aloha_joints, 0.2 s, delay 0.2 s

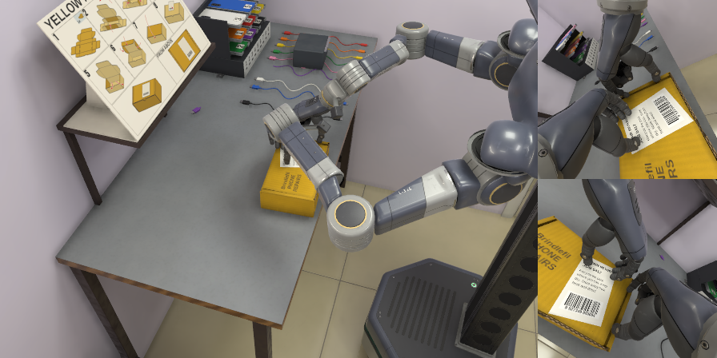R joints 15 82 -84 86 50 -74 59, 551 26 85, 0 0 -100, 97 24 0, 43, tips 15 6 124, 15 83 125, 6 44 71, -10 40 63, -21 39 57. L joints 37 80 -80 73 97 -65 -35, 572 107 85, 1 -1 -100, -41 91 -1, 41, tips 15 -19 125, 21 -75 125, 4 -75 125, -12 -75 121, -27 -77 109. Torso joints 537. Base. Camera 184 1000 1005, 31 -62 -73, -90 -43 -2
[0.644, 1.393, -1.389, 1.277, 1.702, -1.134, -0.608, 0.43, 0.015, -0.019, 0.125, 0.021, -0.075, 0.125, 0.004, -0.075, 0.125, -0.012, -0.075, 0.121, -0.027, -0.077, 0.109, 0.256, 1.426, -1.471, 1.494, 0.876, -1.299, 1.033, 0.44, 0.015, 0.006, 0.124, 0.015, 0.083, 0.125, 0.006, 0.044, 0.071, -0.010, 0.040, 0.063, -0.021, 0.039, 0.057, 0.537, 0.000, 0.000, 0.000]

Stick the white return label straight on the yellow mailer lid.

[0.631, 1.399, -1.395, 1.261, 1.699, -1.144, -0.606, 0.42, 0.015, -0.019, 0.124, 0.021, -0.075, 0.125, 0.004, -0.075, 0.125, -0.012, -0.075, 0.121, -0.027, -0.078, 0.109, 0.260, 1.409, -1.490, 1.495, 0.857, -1.286, 1.042, 0.29, 0.015, 0.012, 0.124, 0.015, 0.081, 0.125, 0.006, 0.043, 0.070, -0.010, 0.041, 0.062, -0.021, 0.040, 0.057, 0.537, 0.000, 0.000, 0.000]
